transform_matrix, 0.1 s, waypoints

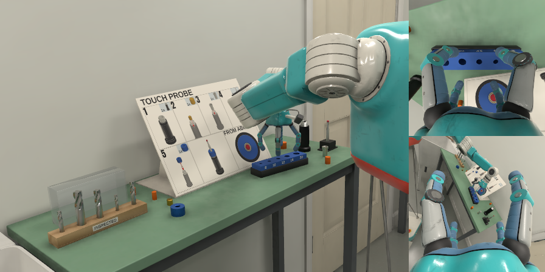R 378 -258 309, 16 97 -17, 97 -19 -14, 126, tips 0 -73 123, 72 0 123, 0 72 123, -72 0 123. L 565 177 72, 1 0 -100, -90 43 -1, 85, tips 0 49 123, 49 0 123, 0 -49 123, -49 0 123. Base. Camera -744 698 493, 94 -21 -26, -23 -97 -6
right matrix: 0.168 0.972 0.162 0.378 0.143 -0.186 0.972 -0.258 0.975 -0.140 -0.171 0.309; gripper: 0.126; thumb: 0.000 -0.073 0.123; index: 0.072 0.000 0.123; middle: 0.000 0.072 0.123; ring: -0.072 0.000 0.123
left matrix: -0.431 -0.902 0.012 0.565 -0.902 0.431 -0.001 0.177 -0.004 -0.012 -1.000 0.072; gripper: 0.085; thumb: 0.000 0.049 0.123; index: 0.049 0.000 0.123; middle: 0.000 -0.049 0.123; ring: -0.049 0.000 0.123
base: 0.000 0.000 0.000

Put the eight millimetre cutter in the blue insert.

right matrix: 0.167 0.973 0.162 0.378 0.143 -0.186 0.972 -0.258 0.975 -0.139 -0.171 0.310
left matrix: -0.426 -0.905 0.006 0.561 -0.905 0.426 -0.014 0.189 0.010 -0.012 -1.000 0.075; gripper: 0.074; thumb: 0.000 0.041 0.124; index: 0.040 0.000 0.123; middle: 0.000 -0.041 0.124; ring: -0.040 0.000 0.124
base: 0.000 0.000 0.001
